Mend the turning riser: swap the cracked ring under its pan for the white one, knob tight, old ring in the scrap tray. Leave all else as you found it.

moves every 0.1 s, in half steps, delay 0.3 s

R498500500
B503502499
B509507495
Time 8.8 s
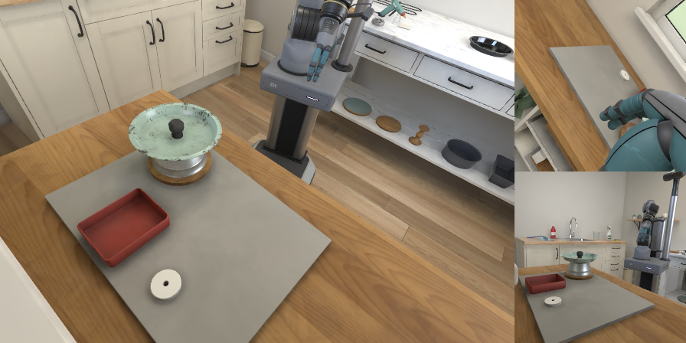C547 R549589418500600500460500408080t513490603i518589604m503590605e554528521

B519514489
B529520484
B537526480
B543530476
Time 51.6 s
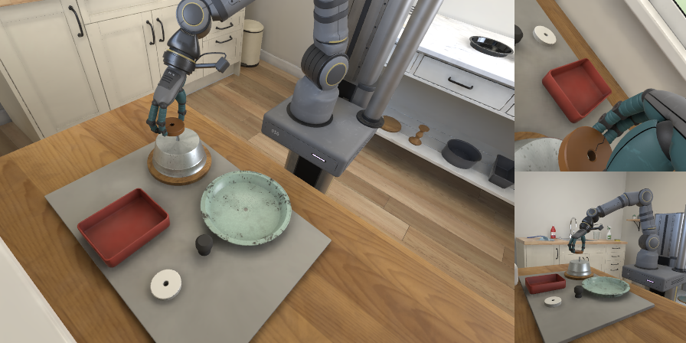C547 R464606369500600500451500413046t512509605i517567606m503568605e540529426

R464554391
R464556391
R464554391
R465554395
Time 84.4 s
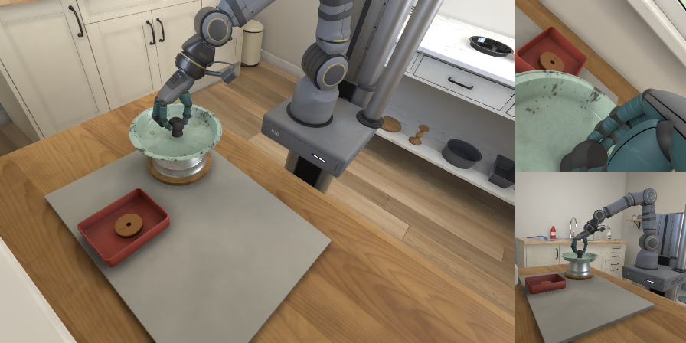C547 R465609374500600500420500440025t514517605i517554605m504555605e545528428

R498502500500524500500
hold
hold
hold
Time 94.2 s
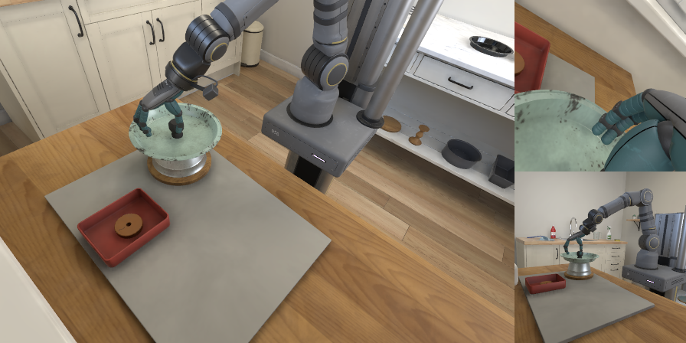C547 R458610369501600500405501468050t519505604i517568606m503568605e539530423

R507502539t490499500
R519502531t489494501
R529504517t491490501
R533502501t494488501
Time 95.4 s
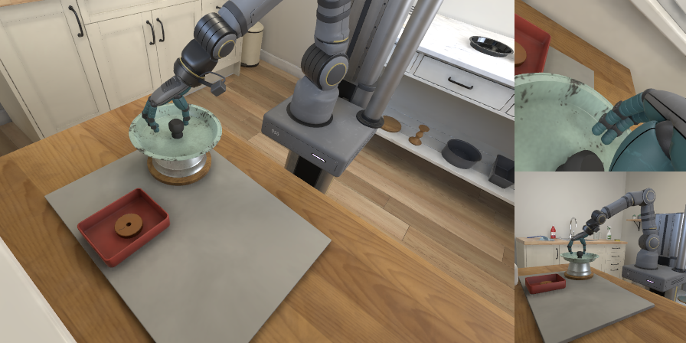C547 R462610372500600500405500468052t508503604i517568606m503568605e543529425

R508498537500476500500
R503500521500454500500t499502500
R501500506500438500500
R500500502500430500500t499501500
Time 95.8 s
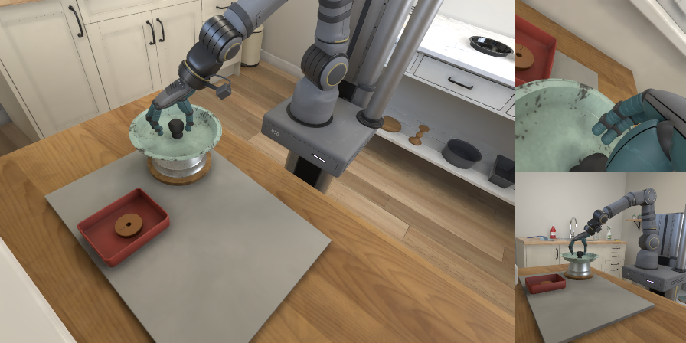C547 R465610372500600500406500467046t514509604i517568606m503568605e545528426

R498498501500422500500
R498498500500416500500
R499498498498404501500
R500498498498392501500
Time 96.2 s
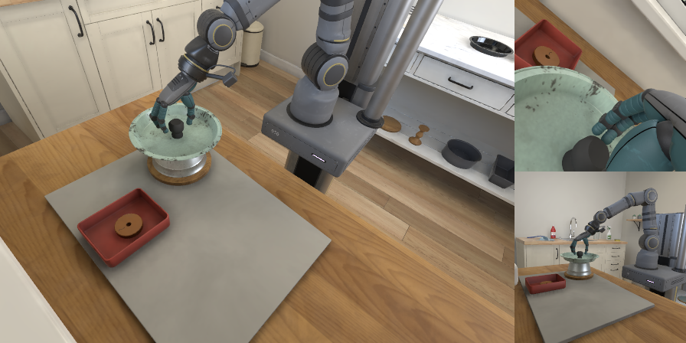C547 R466610375501600500420501439044t513510604i517568606m503568605e545528428

R500498500498384501500
R500500502498384500500
R499502504500414500500
R499500504500452500500
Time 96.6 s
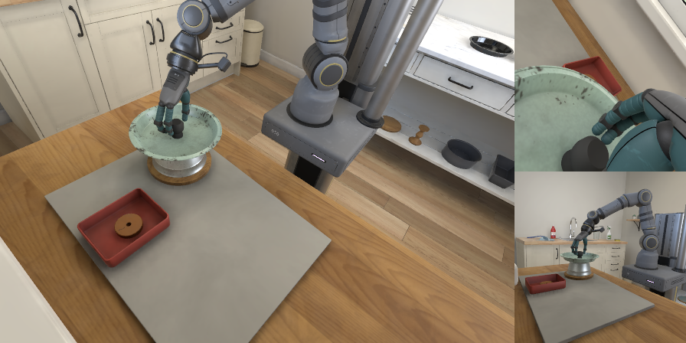C547 R466610375500600501465501406044t513511604i517568606m503568605e537530428

hold
R500500500
hold
Rt500502500i501499499m500499500
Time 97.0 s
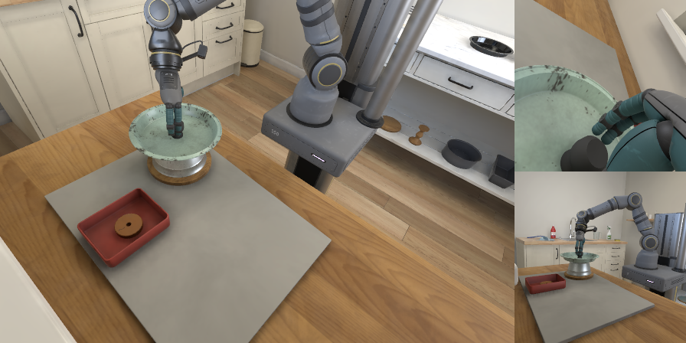C547 R466610376500600500519500402044t513511604i517568606m503568605e526535428

Rt500505500i501495499m500495500
Ri500495500
Rt500505500i500495500m500495500
Rt500504500i500496500m500496500
Rt500504500i500495500m500496500
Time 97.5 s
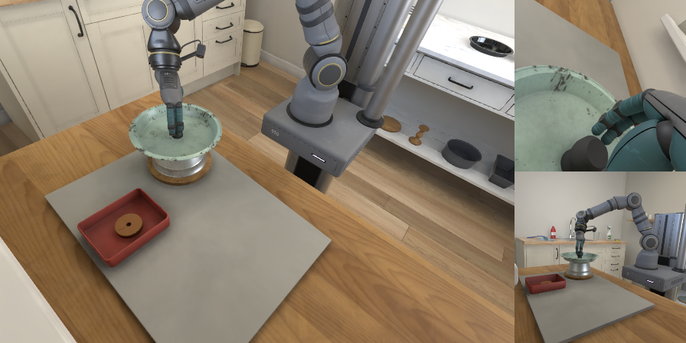C547 R466610376500600500521500402041t513512604i518566605m503566605e525535428

Rt500504500i500495500m500496500
Rt500504500i500501500m500495500
R500502500i500499500m500499500
Rt500505499i500497499
R500502500500502500500t500504499
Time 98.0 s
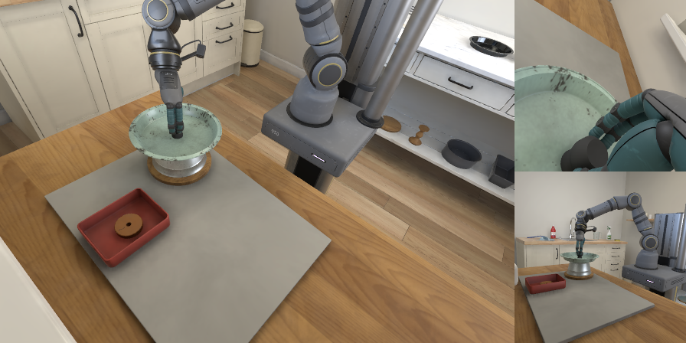C547 R466610376500600500521500402028t513518605i518560605m503559605e525535428

R498500500500512500500t500505499i500496499m500497499
R496500499500526500500
R496500499500538500500
R494500499500544500500t501505499i499497500
R494500499500556500500
R496500499500570500500t502506499
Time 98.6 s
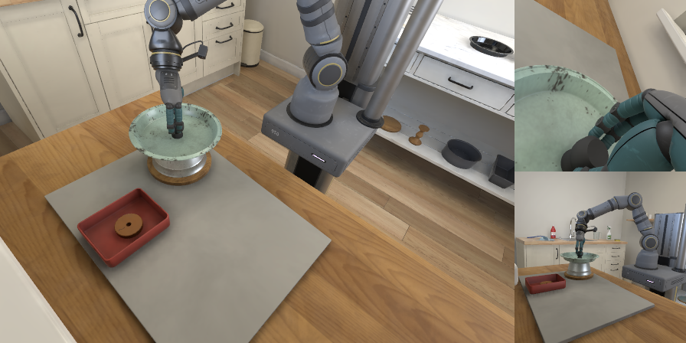C547 R466610376500600500514500401028t512519604i518559605m503559605e526534428

R499500498500582500500t502505499i500495499m500499500
R500500498500584500500i500496499
R500500498498562500500t504506499
R500498498498534501500
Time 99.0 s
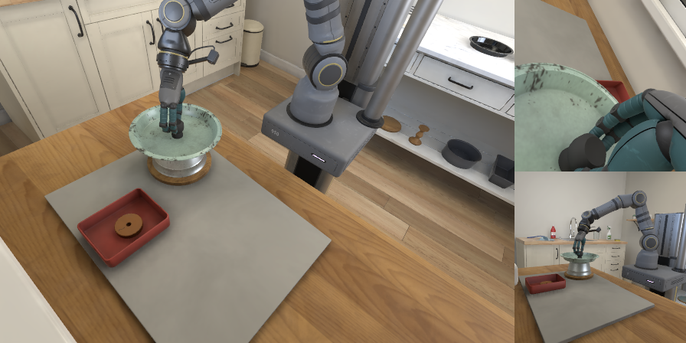C547 R465610375500600500482500402027t511519604i518560606m503558605e533531428

Rt506507499i499496499
hold
hold
hold
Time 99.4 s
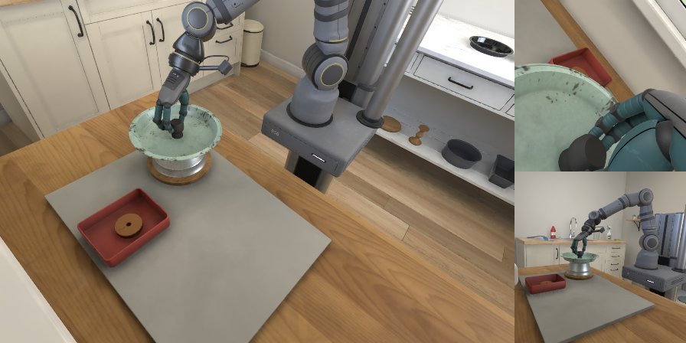C547 R465610375500600500445500416028t510518604i518559605m503558605e541529428

R503500497502502499500t507515497i499490498m500496499
R505504497500508498500t508526492i499483495m500493497
R505508495500516498500t508534486i499478492m501490496
R505510495500528498500t509534486i500478492m501492497
R505512495502536499500i500478492
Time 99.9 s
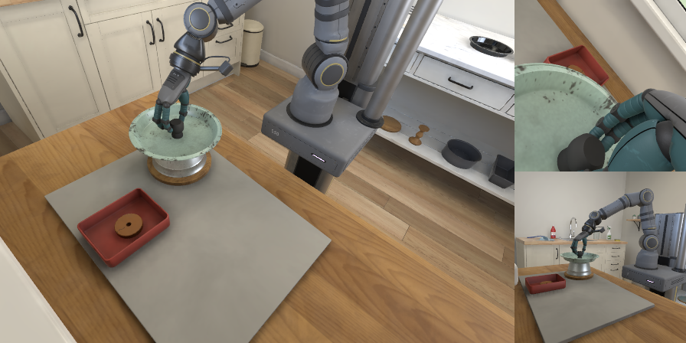C547 R465610376500600500444499417027t510518604i517559605m503557605e541529428

R505512495502542499500t512532487m500492497
R506512493500544498500t513532487i498478492
R506510493500546498500
R504510493500546498500t515532486i498478492
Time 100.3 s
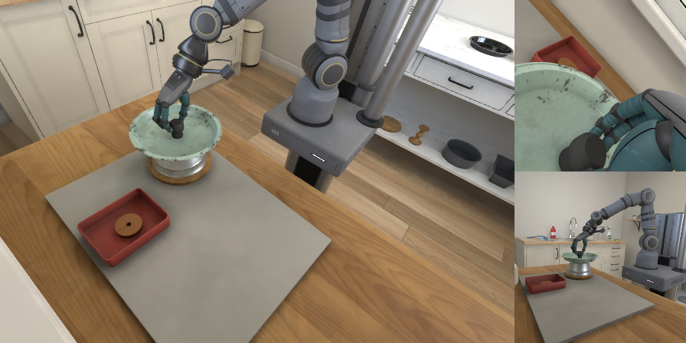C547 R465610376500600500432500427023t507521603i519558605m504556604e543528428

R504510493500544500500
R504510493502540500500t518532486
R504510493502536500500
R501510494502532499500t520532486m500490497
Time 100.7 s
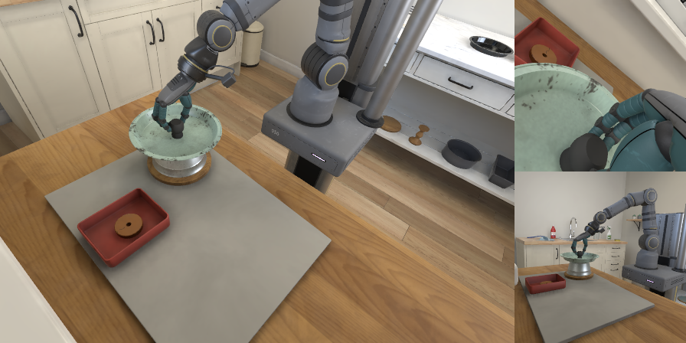C547 R465610376500600500415500448022t505522603i519558605m503556604e545528428

R499508496500522498500
Rt520533485
R501506496502494499500
R501504496502482499500
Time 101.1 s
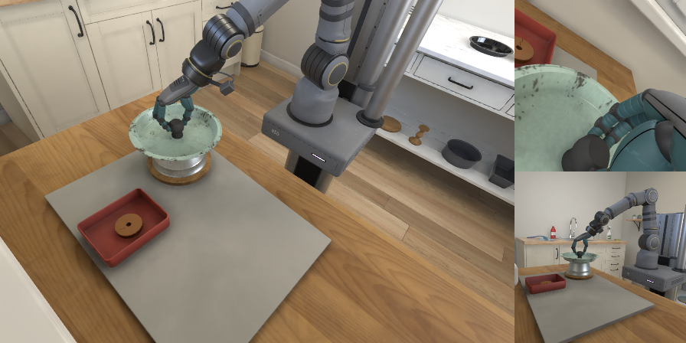C547 R465611375499600499405499468023t505521603i519557605m503557604e546528427

R501504496502482499500
hold
R501504494t517534485i498478492m501491497
hold
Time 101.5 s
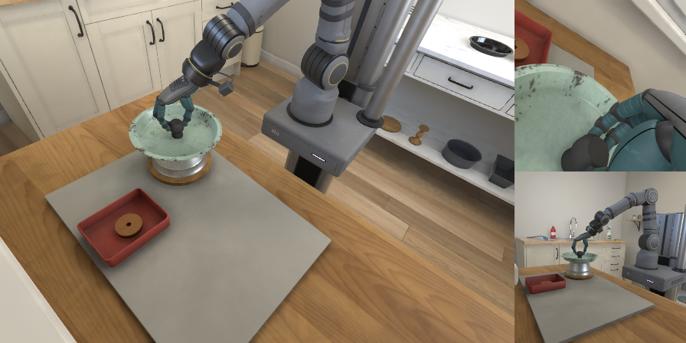C547 R465610376500600499406500467023t509521604i519558605m502556605e546528427

hold
R501502494t509518495i498488497m501496499
Rt499500500i499500500m500499500
R501500494t499499500i500501500m500501500
R499498496500498498500t500499500i501502500m500501500
R499496498500484498500t501499500i501502500m500502500
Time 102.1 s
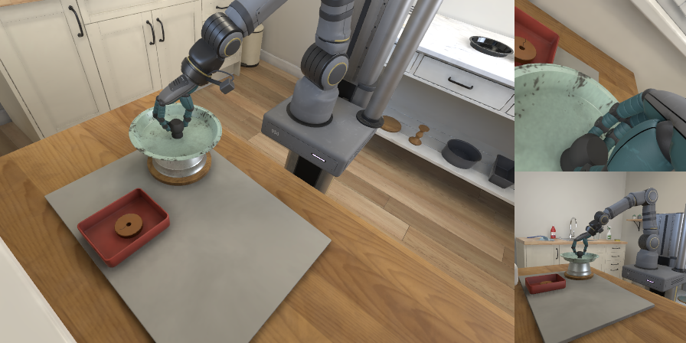C547 R465610376500600500407500463024t512520604i519558605m502556605e546528427

R499498498500470500500t501499500i500502500m500502500
R498498500502472500500t501492499i500508500m500508499
Rt502490499i499509500m501511499
Rt501494500i499506500m501507500
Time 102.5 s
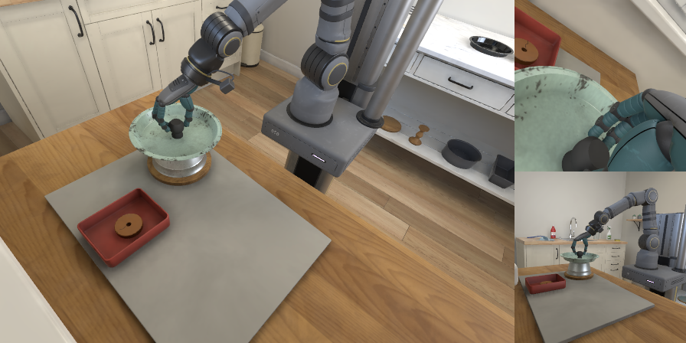C547 R465610375501600500408500461030t511517605i519560605m502559605e546528427

R500500500i499502500
Rt500501501
R500496500t500499500i500503500m501503500
R500476500t500494500i500507500m500507500
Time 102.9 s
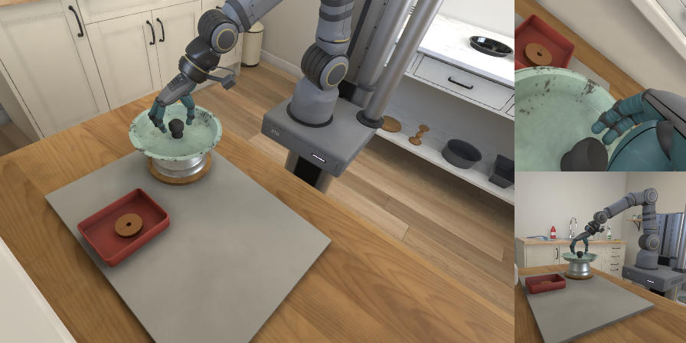C547 R465610375500600500414500450045t512509604i519568605m502568605e546528428

R502452500
R514434509m500504500
R532426522
R555432537
R573444548e596504545
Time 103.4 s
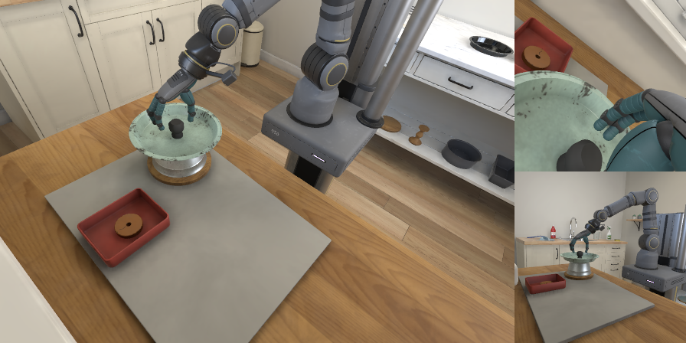C547 R466606375500600500414500450057t512505604i518574605m503574605e547528429

R584454553500500500500e604512547
R582460552
R570468545
R551476535
